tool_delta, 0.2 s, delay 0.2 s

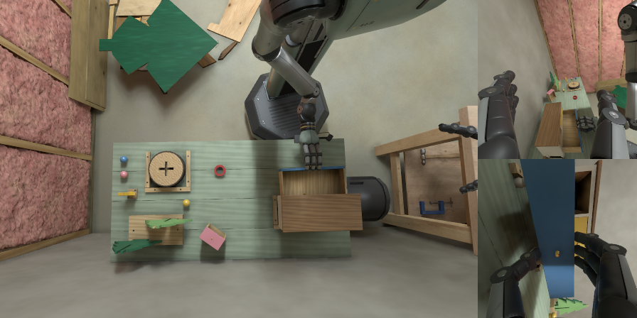R 288 1103 83, 4 -2 -100, -1 -100 2, 49, tips 0 -34 144, 23 33 146, 0 33 146, -23 33 146. L 508 632 74, -99 7 -13, -10 32 94, 126, tips 0 76 145, 23 -74 147, 0 -74 147, -23 -74 147. Base. Camera 1190, 0 99 10, 100 0 0

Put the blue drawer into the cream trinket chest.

R501500520500498501485t500525493i500486497m500485497r500485497 L500500500500500500500 B500500500
